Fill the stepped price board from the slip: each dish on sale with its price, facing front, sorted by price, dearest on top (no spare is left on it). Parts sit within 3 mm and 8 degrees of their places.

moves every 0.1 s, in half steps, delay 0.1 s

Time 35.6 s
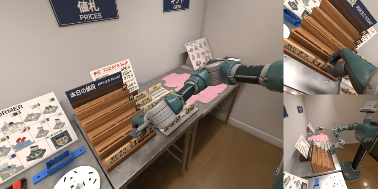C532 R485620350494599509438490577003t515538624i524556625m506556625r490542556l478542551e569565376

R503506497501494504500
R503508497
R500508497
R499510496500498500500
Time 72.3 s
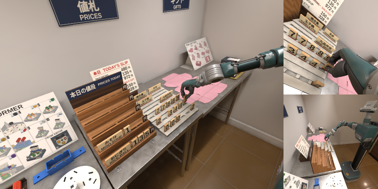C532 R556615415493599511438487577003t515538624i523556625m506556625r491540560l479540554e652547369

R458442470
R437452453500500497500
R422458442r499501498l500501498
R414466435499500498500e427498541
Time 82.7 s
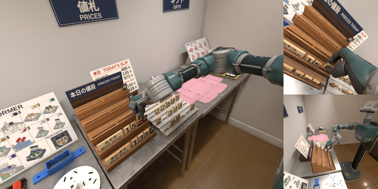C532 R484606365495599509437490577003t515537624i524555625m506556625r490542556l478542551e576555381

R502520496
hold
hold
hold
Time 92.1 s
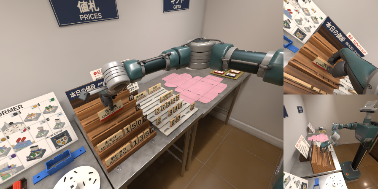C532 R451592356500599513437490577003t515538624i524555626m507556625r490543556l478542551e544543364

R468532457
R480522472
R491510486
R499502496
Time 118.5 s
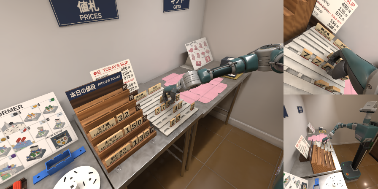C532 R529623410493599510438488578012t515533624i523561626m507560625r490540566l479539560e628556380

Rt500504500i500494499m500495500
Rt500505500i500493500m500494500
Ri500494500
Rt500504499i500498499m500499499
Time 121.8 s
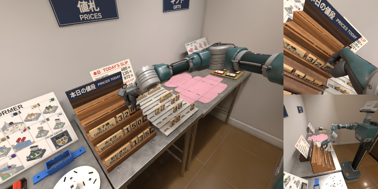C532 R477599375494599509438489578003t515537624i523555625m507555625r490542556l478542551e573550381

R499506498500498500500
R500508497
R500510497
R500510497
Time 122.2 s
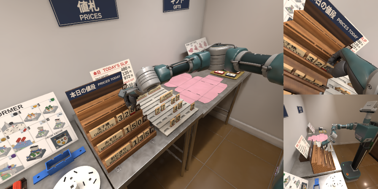C532 R477600375494599509437490577003t515537624i523555625m507555625r490542556l478542551e574551381

R500508497
R500508497
R500508497
R499510496
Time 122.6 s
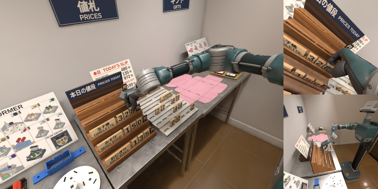C532 R477602375494599509437490577003t515537624i523555625m507555625r490542556l478542551e574552381

R500510497
R500500497
hold
hold
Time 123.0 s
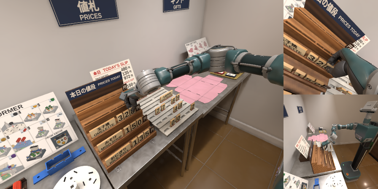C532 R477602375494599509437490577003t515537624i523555625m507555625r490542556l478542551e573552381

R500500497
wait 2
Rt501513495i499493497m499494497r500501500
Rt500505498i499497499m500498499
Rt500499500i500501500m500501500r500499500
Rt500499500m500501500r500499500
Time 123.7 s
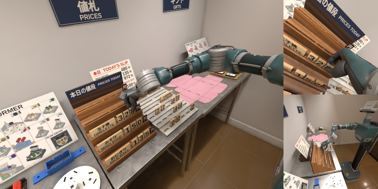C532 R477602375494599509437490577005t515536624i523556626m507556625r490543556l478542551e573552381

Rt500499500i500502500m500502500
Rt500498500i500502500m500502500
Rt500497500i500504500m500503500
Ri500504500m500504500r500500501l500499501
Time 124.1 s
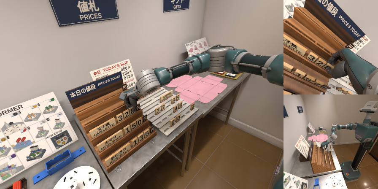C532 R477603375494599509437490577010t515533624i524558626m507558625r490542556l478542551e573552381

Rt500499500r500498503
Rr500499506l500499504
R500496497r500499504l501499503
R499478496l501498504
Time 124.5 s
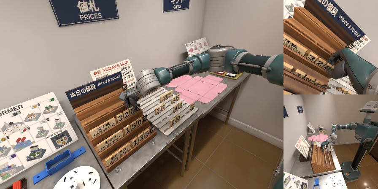C532 R477602375494599509437490577014t515532624i524561626m507561625r490540561l478540554e574552381

R499456496r500500502l501498503
R502444496r500500502l501499503
R506440501t500498500i500502500m500502500r500500502
R514446517t500496500i500504500m500504500r500500502
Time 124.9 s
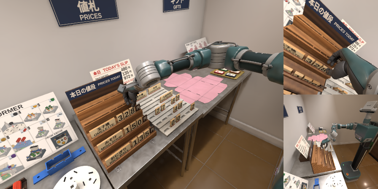C532 R477591375494599509437490577015t515532624i524562626m507562625r490540563l479538558e574547381

R522454536r500500502l500500501e529472510
R528468557503500500500r500500502e541476513
R529482571l500501501
R527502581l500501501
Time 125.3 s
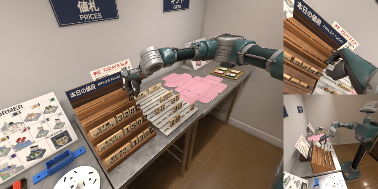C532 R484584389494599510437489577022t515528624i524565626m507565625r490540566l479539559e582543384

R521518586
R513540590501502502500
R506554590
R501564587e506530498
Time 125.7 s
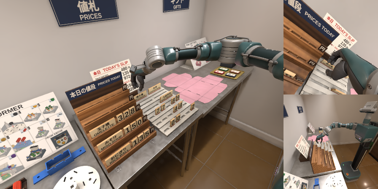C532 R486592407493599510438488577022t515528624i524565626m507565625r490540566l478539559e589548385

R496568581501500502500e492526496
R493568570
R492562560
R493546542503500500500
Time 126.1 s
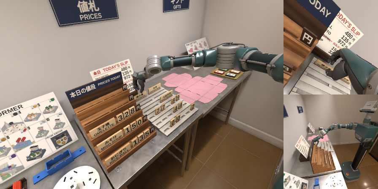C532 R485607424493599510438488577022t515528624i524565626m507565625r490540566l478539559e586553384

R495530525
R496514511
R498504501501500502500
hold
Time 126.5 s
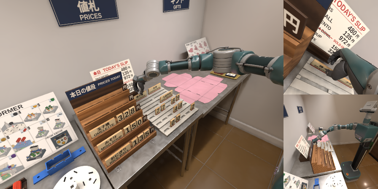C532 R485611428493599511438487577022t515528624i524565626m507565625r490540566l478539559e584556383

hold
R499510496
R499522496
R499526496
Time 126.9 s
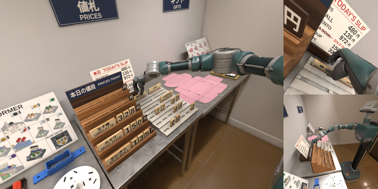C532 R485613427493599511438487577022t515528624i524565626m507565625r490540566l478539559e584557383

R500520497t500502500i500496500m500497500
R500512497i500498500m500499500
R500504497t501507499i500496499m500497499r500500499l500500499
Rt500503500i500498500m500497500r500500501l501500500
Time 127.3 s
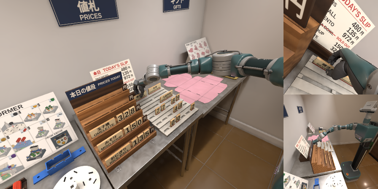C532 R485617427493599511438487577017t515531624i524562625m507563625r490540566l478539559e584559382

Rt500503499i500497499m500498499r500500499
Rt500499500i500499500m500499500r500500501l500500501
Rt500502500i500496500m500496500
Rt500502501
Ri500496500m500496500
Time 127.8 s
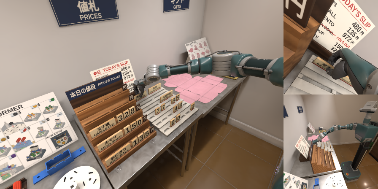C532 R485617427493599511438487577008t515534624i524558625m507558625r490540566l478539560e584559382

Rt500503500i500495500m500496500
Rt500505500i500495500m500496500
Rt499500500i499500500m500498500
Rt500507498i499497499m499498499r500500499l501500499
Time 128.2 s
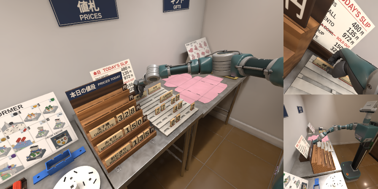C532 R485616427493599511438487577005t515535625i524555626m507555625r490540567l478539560e584559382

Rt501514495i499494497m499496497r500500497l501500497
R500496497t502518493i498491496m499493496
R501476494r500500497l501500497
R502450493i498491497m500492497r500500497e505474506
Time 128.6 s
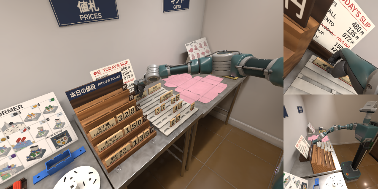C532 R485616427493599511438487577003t515537624i523555625m506555625r490540564l479539557e584558383

R502422490r500500497l500500498e505456509
R501400486r500500497l500500498
R501390482499500498500
R501390479500500497500t502517494r500501497l500501498
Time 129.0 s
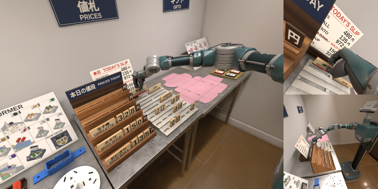C532 R485598425492599511438487577003t515537624i524554626m507555625r490540560l479539554e586548384

R497390474
R492392468500500497500e487448497
R482396458500500497500r500501498l500501498e472446494
R471404449e468450490
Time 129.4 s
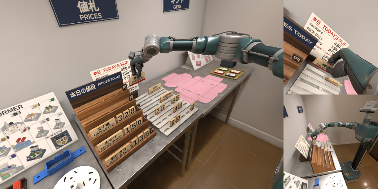C532 R484575420494599511438488577003t515537624i524554625m507555625r490541558l479540553e584537384

R457420434500500497500
R447436425502500496500r499501499l500501500
R439458415
R436478411502500499500
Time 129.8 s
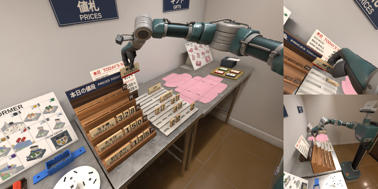C532 R474559406496599512438488577003t515537624i524554625m507555625r490542556l478542551e572529380

R434496409500500497500e428484465
R433510410502500496500
R434524412
R436536415502500499500
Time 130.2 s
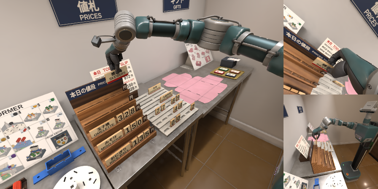C532 R459559387498599512437489577003t515537624i524554625m507555625r490542556l478542551e556527372

R440546420
R447556425502500499500e438520455
R452562431
R457566440
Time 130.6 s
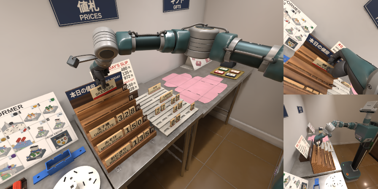C532 R445572369499599513437489577003t515537624i524554625m507555625r490542556l478542551e543532362

R464566449
R472562459500500500500
R482548471
R489532480
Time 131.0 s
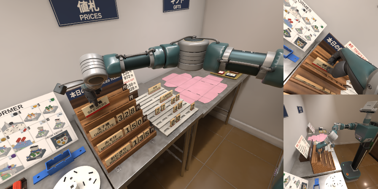C532 R439584360500599513437490577003t515537624i524554625m507555625r490542556l478542551e536539356

R497516490
hold
hold
hold
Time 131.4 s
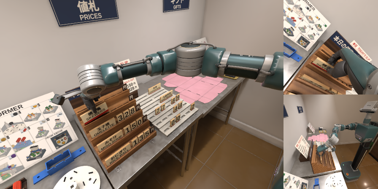C532 R438587359500599513437489577003t515537624i524554625m507555625r490542556l478542551e535541355

hold
hold
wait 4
R503500500504502502500
R503502500
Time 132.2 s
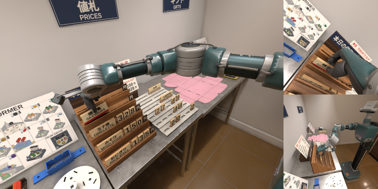C532 R438587359499599514438488577003t515537624i524554625m507555625r490542556l478542551e535541355

R502506499503502500500
R500508497
R500508497t503516494m499492495r500501500e496500495
R502508499e497496497
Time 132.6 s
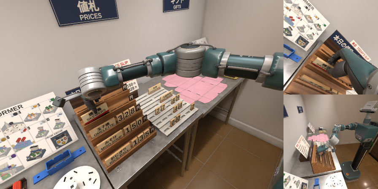C532 R438589359499599515439487578003t515537624i524554625m507555625r490542556l478542551e535541354

R502508499e499502498
R502506496
R499502496
R499502496498500501500
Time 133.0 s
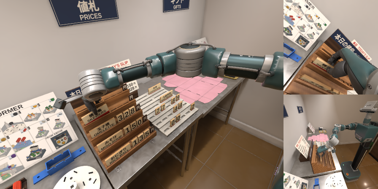C532 R438590359499599515439487578003t515536624i524554625m506555624r490543556l478542551e535541354

R504504499497500505500
R507506502493500508500
R508506504493500508500
R506508501495500507500
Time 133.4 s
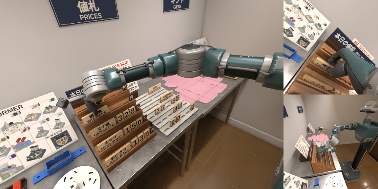C532 R438592359494599511439487578003t515536624i524554625m506555624r490543556l478542551e537543357

R503510500
R502510499
R500498497
hold
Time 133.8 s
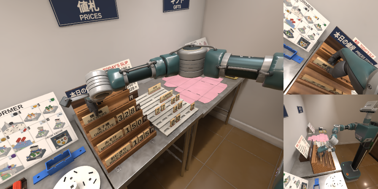C532 R438592359493599511439487578003t515537624i524554626m506555624r490543556l478542551e538543358

hold
R502500499
hold
hold
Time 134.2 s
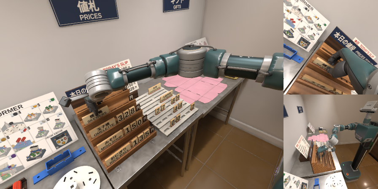C532 R438592359493599511439487578003t515537624i524554626m506555624r490543556l478542551e538543358

Rt501512496i498493497m499494498
Rt500504499i499498499m500498499
Rt500499500i500501500m500501500
Rt500499500i500501500
Rt500498500i500502500m500502500
Rt500498500i500502500m500502500
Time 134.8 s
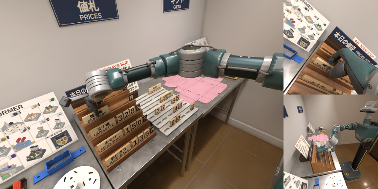C532 R438592360493599511439487578007t515534624i523556626m506557625r490543556l478542551e538543358

Rt500497500i500503500m500503500
Rt500499500i500505500r500499502l500499502
Ri500504500m500502500r500497504
Ri500502500r500498506l501498505
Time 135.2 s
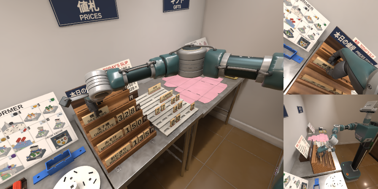C532 R438592360493599511439487578013t515532624i523561626m506560625r490541558l478541553e538543358

R502496499m500501501r500499503l500499504
R500480497m500501501r500500502l500500503
R503466497r500500502l500500502
R518462506
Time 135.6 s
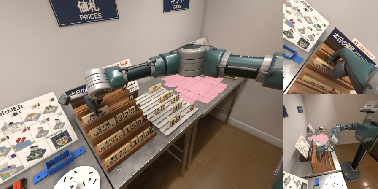C532 R438588359493599511439487578014t515533624i523561626m506561626r490540563l478540557e538542358

R538468521t500497500i500502500m500503500r500500502l501500501
R562476532t500496500i500504500m500504500r500500502l501500501
R584486537r500500502e569488560
R597502537l500499501
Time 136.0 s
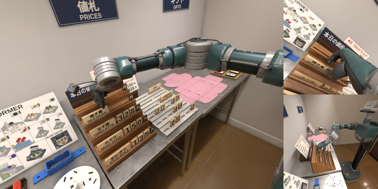C532 R450583366493599511439487578021t515529624i523565626m506565626r490540565l479540559e549539368

R603516535r500500501
R603524532
R602530531e593514545
R599536533500498497500e594510537
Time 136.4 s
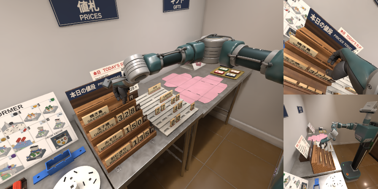C532 R473588374492599511439487578021t515529624i524565626m506565626r490540566l478539559e570541380

R596538533e596516530
R596542533e596522523
R593540535e602520518
R594544537e604520511
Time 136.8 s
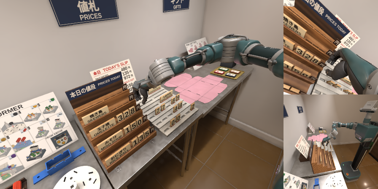C532 R494597382493599511439487578021t515529624i524565626m506565626r490540566l478539559e591545385

R593544538e603516504
R591546537e603518497
R590548535e603514491
R590548535500498500500e600512484
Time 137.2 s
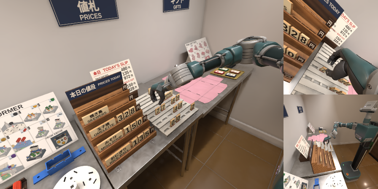C532 R515607390493599511438487578021t515529624i524565626m506565626r490540566l478539559e613549385

R589546536e598510478
R583544533e585508475
R574540528e572504475
R553528521
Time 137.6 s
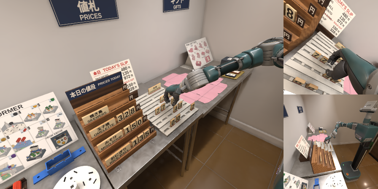C532 R533617398493599511438487577022t515529624i524565626m506565626r490540566l478539559e632550380

R534516514
R515508506
hold
hold
